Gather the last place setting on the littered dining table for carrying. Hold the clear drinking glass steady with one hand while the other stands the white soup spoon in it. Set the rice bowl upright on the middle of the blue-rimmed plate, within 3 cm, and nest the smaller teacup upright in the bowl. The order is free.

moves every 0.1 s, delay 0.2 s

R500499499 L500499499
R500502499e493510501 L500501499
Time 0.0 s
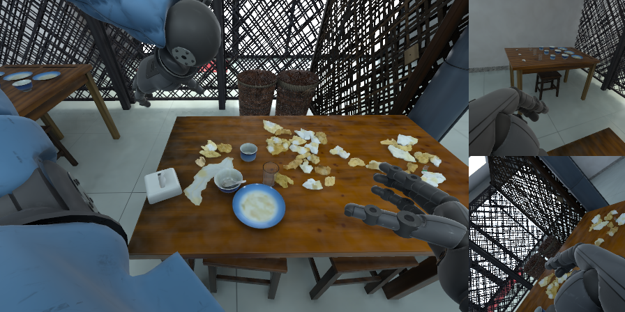C542 R549560295434514573575512565096t517487622i529606624m506607625r482607621e601597195 L464550359509575565599497490096t517513622i529394624m506393625r482393621e418484313

R500508499e481529504 L500507499e504507501
R500517500e474543507 L501516500e504514502
R503526502499500501500e482541504 L501522500e505520504
R505533504498500502500e492533498 L500526500500500501500e505522505
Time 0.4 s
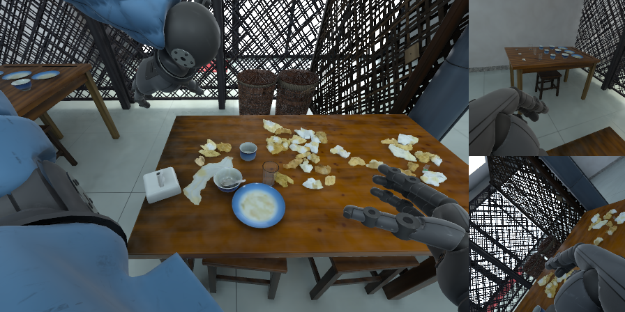C542 R549560294434515573575512565096t517487622i529606624m506607625r482607621e597600194 L464551359509575565599497490096t517513622i529394624m506393625r482393621e418483313

R505530504498500502500e499526499 L500522499e503521504
R504526503499500502500e502524501 L500518498e501520502
R503525503499500502500e503523502 L500518499e502521502
R504528503498500502500e502524502 L502522501499500501500e506521506
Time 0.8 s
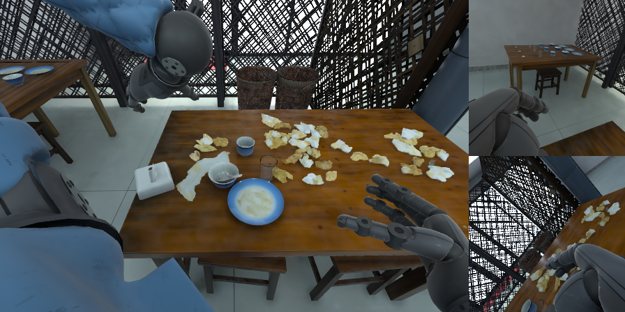C542 R548565293433515573574515565096t517487622i529606624m506607625r482607621e589607192 L461552356508576565599498490096t517513622i529394624m506393625r482393621e416483312

R505527503498500502500e502524503 L504524503498500501500e509521509
R504521503e504522507 L504519503498500501500e507521507
R501509501e504514508 L502509501e504514503
R499501499500500500500 Le502504501
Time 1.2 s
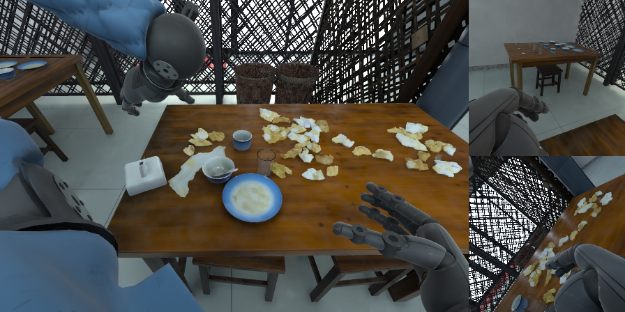C542 R546568292433515572574520565096t517487622i529606624m506607625r482607621e586607189 L459553353507577563599499490096t517513622i529394624m506393625r482393621e414482310

hold
hold
hold
R499505509500498498500t500501500i500499500m500499500r500499500 L503501499500496500500t500499500i500501500m500501500r500501500
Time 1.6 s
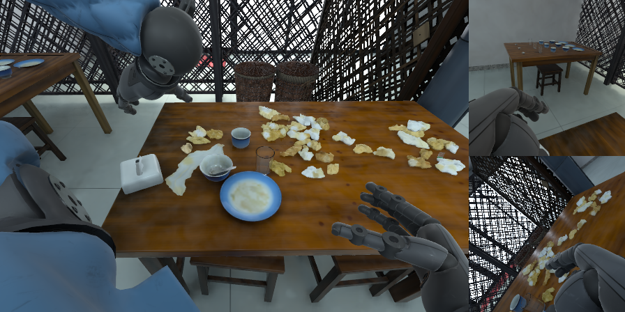C542 R545566291433515572574520565096t517487622i529606623m506607625r482607621e586608190 L458552353507577563599499490096t517513622i529394624m506393625r482393621e413483309

R497509520500496497500t500506502i499494501m500493500r501493500 L507503498500492499500t500494502i499506501m500507500r501507500
R495514532500493495500t500508501i499493501m500494500r501492500 L512506498500487498500t500489502i499511501m500512500r501512500e528500519
R493518541500491493500t500512503i499489502m500495500r501492500 L515508496499484497500t500486501i499514501m500512500r501512500e531505525
R492521546499490492500t500503500i500497500r500499500 L516509496499483497500t500488500i499512500m500512500r501512500e532506524
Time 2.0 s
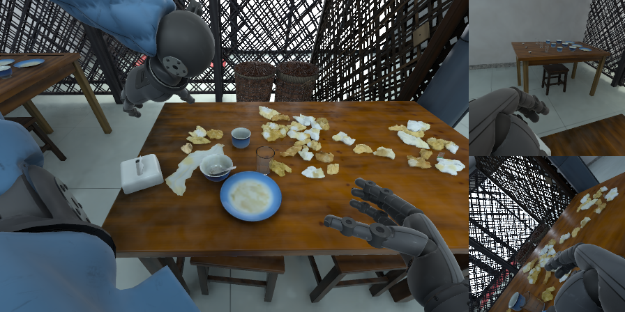C542 R544570297430517569571518568095t517490623i529602624m506603625r482602621e586608192 L460553353502577564600498498094t517509623i529399624m506397625r482398621e418482311

R491521546500490492500t500502500i500499500r500497500 L516508496499482497500t500491499i499511500m500512500r501512500e531508523
R492522547500490492500t500515501i500494501m500495500r500498500 L516509496499481497500t500490500i499511500m500512500r501512500e531508520
R492522547500490492500t500500499i500499500m500498500r500498500 L516509496499482497500t500486500i499512500m500512500r501512500e530506515
R492521547500490492500t500504500i500497500m500498500 L517509496499482496500t500488500i499512500m500512500r501512500e525510516
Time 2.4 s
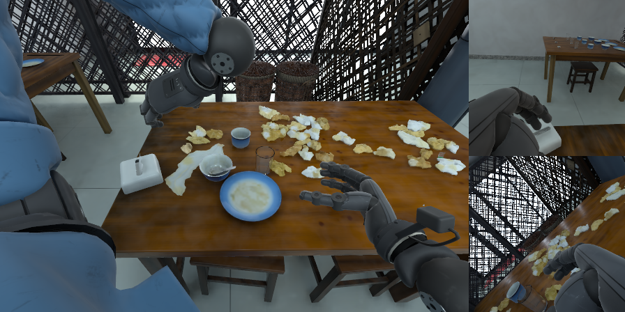C542 R540580317423526558562510578084t517498624i528596625m506600625r483597621e588603204 L467558351488578561596494526063t517494623i527415625m506414625r484414621e431484320

R491521547500490492500t500492499i500503499m500499500 L517509497499482496500t500490500i500505500m500511500r501510500e523513516
R491520546500490492500 L516509497499482497500t500493500i499505500m500505500r500505500e523510512
R493518542499491492500 L516509497500482497500t500498500i500504500m500503500r500503500e521513513
R496513532500494494500 L516509496500482496500t500497500e518517515
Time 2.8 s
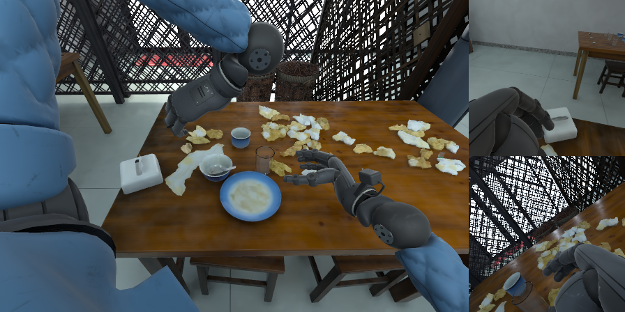C543 R536590338418536545549504587079t517500624i528594625m506597625r483596621e589592221 L474562350476580555585490552036t517480624i526426625m506428625r485428621e442488327

R497508521500496496500 L515510496499482496500t500495499i500504499m500503499e516516513
R498503510 L516510496499482497500t500498500i500500499m500501500e514519514
L517510497499482497500i500499500e514519513
L516512497499482496500
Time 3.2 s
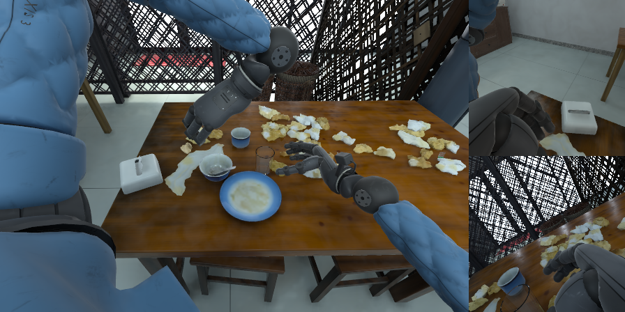C543 R534596350417542537541501591082t517497624i528595625m506596625r483596621e585580235 L480566348466582547569487571030t517477624i526431625m506430624r485429621e449494332

L516513497499482496500e512517510
L516514497499482497500e509521512
L515516497499482497500e509521511
R499499498 L515517497500482497500e508523511
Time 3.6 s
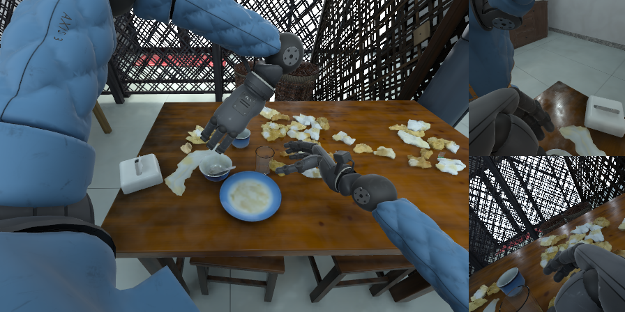C543 R534596351417542537541501591082t517497624i528595625m506596625r483596621e585580236 L488573347458584533542486590030t517476624i526430625m506430625r485430621e453501337

L515518497500482496500e507522510
L515519497499481496500e506518507
L515519497499481496500e508516506
L515519497500483497500e505519507
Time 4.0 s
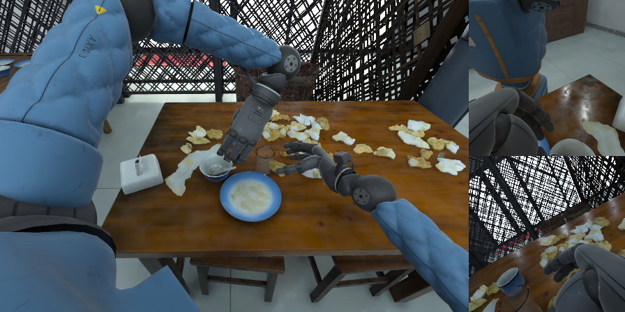C543 R534597351417542537541501591082t517497624i528595625m506596625r483596621e585580236 L495582346454587520515485598030t517476624i526430625m506430625r485430621e456510341

L513517497500484497500e502521507
L510514498499488497500e500517505
L507508498500492498500
L503503498500496499500
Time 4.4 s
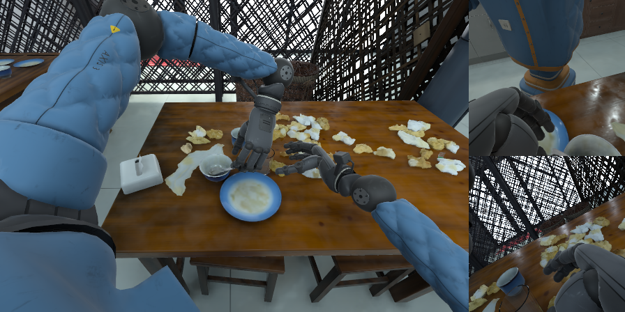C543 R534597351417542537541501591082t517497624i528595625m506596625r483596621e585580236 L501590345454589507489487598030t517476624i526430625m506430625r485430621e457517344

hold
hold
hold
hold
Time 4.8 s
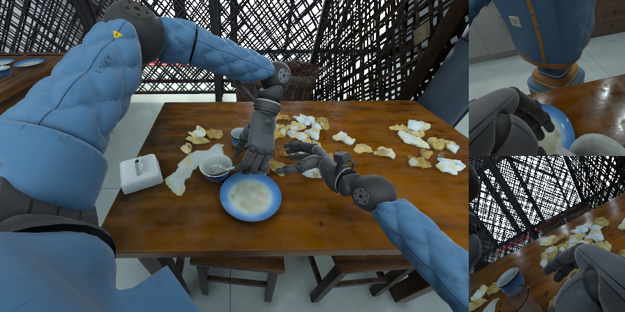C543 R534596351417542537541501591082t517497624i528595625m506596625r483596621e585580236 L502592345455589504483487598030t517476624i526430625m506430625r485430621e456520345

hold
R499497497 L500497497
R499496496
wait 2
R498499499 L499499499
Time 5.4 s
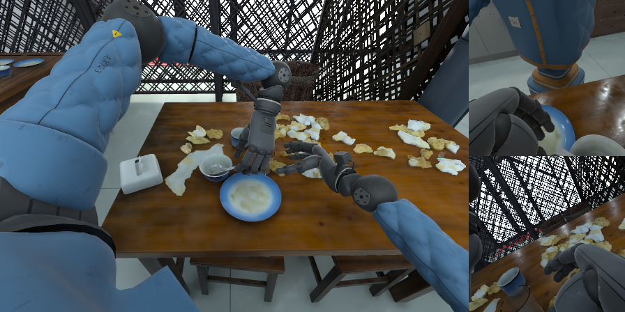C543 R534596350417542537541501591082t517497624i528595625m506596625r483596621e585580235 L502592344456589504484487598030t517476624i526430625m506430625r485430621e456519345

R490501503501500500500 L495503499501502500500
R481504508e487496513 L491508499501504500500
R476506511501500499500e486489517 L490510500501504500500
R476506512t500502500i500497500m500497500r500498500e485486518 L491511500500503500500t500497500i500503500m500503500r500503500
R481506508t500507500i499492500m500492500r501492500e486489515 L493509500t500495500i500505500m500505500r500505500
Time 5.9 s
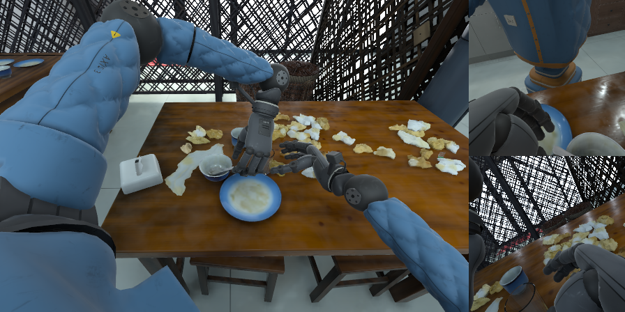C543 R530597353417542537541500591082t517497624i528595625m506596625r483596621e582580238 L500594344456589506486487598030t517476624i526430625m506430625r485430621e455520345

R487504504t500511500i499488500m500488500r501488500e490494510 L495506500t500495500m500505500r500505500
R494501501t500510500i499488500m500488500r501488500 L498502499t500496500i500505500m500505500r500505500
Rt500510500i499489500m500488500r501488500 Lt500496500i500505500m500505500r500505500
R499498497t500509500i500495500m500495500r500495500 Lt500496500i500505500m500505500r500505500
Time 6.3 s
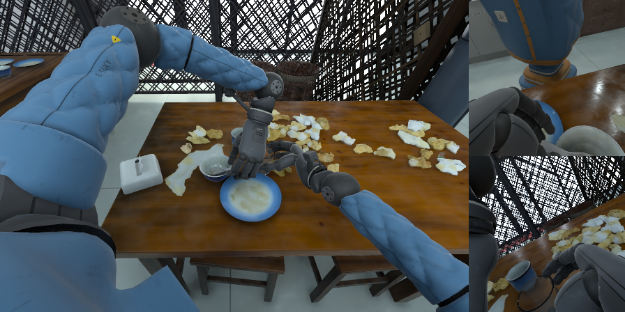C543 R522600357418543537541500591072t517502624i527590625m506591625r483591621e577575243 L497598345456589507489487599023t517473624i525433625m506434625r486433621e454522345

Rt500508500i500496500m500495500r500495500 Lt500496500i500505500m500505500r500505500
Rt500503500i500497500m500498500r501494500 Lt500495500i500505500m500505500r500505500
Rt501511498i499491499m500496499 Lt500495500i500505500m500505500r500505500
Rt502521496i499486497m500494498 Lt500495500i499505500m500506500r500506500
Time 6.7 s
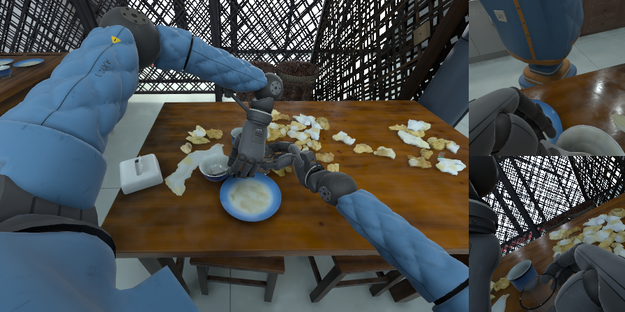C543 R521601357418543537541500591048t517514624i526578625m506579625r485579621e576575244 L497599345456589507489487598011t517468624i525440625m506440625r486440621e454522345

Rt502522495m500494498 Lt500499500i499506500m500505500r501506500
Rt501521496i499485497m500491498r500496499 Lt500493498i500504499m500501499r500505500
Rt501517497i499487498m500492499 Lt501488496i500506497m500501498
Rt501514498i499489498m500493499r500497499 Lt501487495
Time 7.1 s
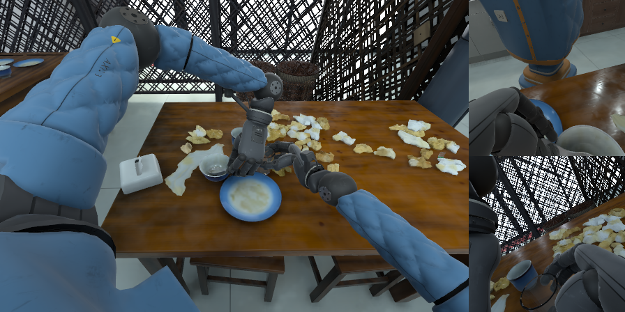C543 R521601357418543537541500591044t517516623i526576624m506577624r485574621e576575244 L497599345456589507489487598002t517464624i524444625m506447625r487447621e454522345

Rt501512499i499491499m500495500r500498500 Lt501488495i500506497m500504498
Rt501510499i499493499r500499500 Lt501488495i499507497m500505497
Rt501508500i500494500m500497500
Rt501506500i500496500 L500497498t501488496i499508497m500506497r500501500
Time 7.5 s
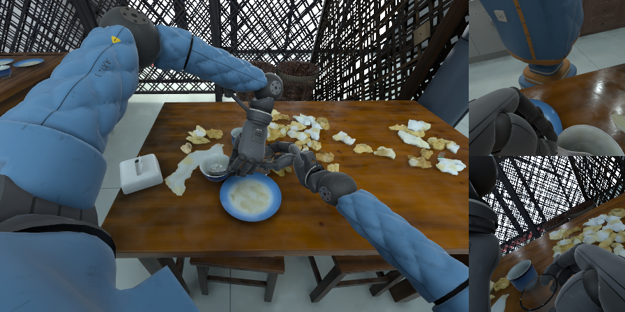C543 R521601357418543537541500591045t517515623i526575624m506576624r485573621e576575244 L497599345456589507489487598000t517459622i524446624m506446624r487449621e454522345

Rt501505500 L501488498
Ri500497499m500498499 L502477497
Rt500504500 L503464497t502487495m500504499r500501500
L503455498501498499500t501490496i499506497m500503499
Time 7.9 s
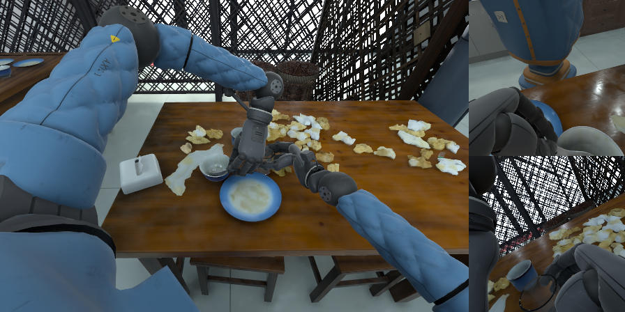C543 R521601357418543538541500591046t517513624i526575625m506576625r485572621e576575244 L497597345456589507489487598000t517458622i524448624m506447624r487450621e454521345

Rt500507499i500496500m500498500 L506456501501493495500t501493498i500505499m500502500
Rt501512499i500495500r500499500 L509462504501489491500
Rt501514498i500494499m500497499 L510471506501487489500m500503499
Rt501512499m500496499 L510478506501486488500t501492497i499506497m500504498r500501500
